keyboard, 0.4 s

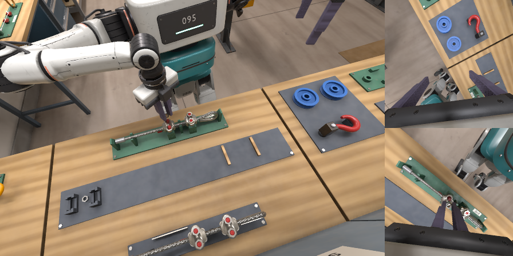R -119 516 342, 0 100 0, 68 0 73, 18. L 345 346 551, 0 100 0, -6 0 -100, 128. Base. Camera 646, -4 87 48, 100 5 0

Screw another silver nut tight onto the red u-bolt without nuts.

R> a1 f5 w1 x18
